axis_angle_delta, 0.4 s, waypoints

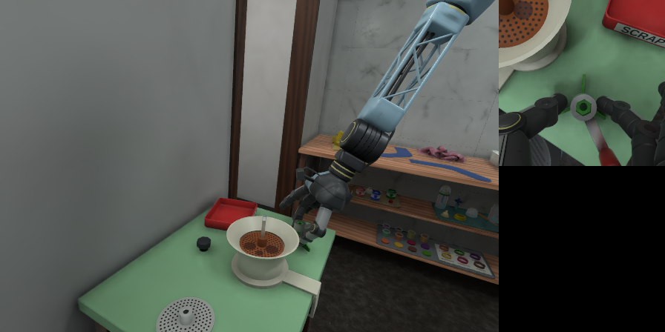R 583 120 839, 26 34 -91, 82 -57 2, 39, tips 0 -32 175, 30 108 169, 0 30 178, -30 110 168. Base. Camera 220 613 1216, 73 -60 -33, -62 -78 6

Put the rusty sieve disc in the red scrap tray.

position: 0.0 0.0 0.9; gripper: 4.1; thumb: 0.0 -0.1 0.0; index: 0.0 1.7 -1.2; middle: 0.0 0.1 0.0; ring: 0.0 1.3 -1.0
base: 0.0 0.0 0.0
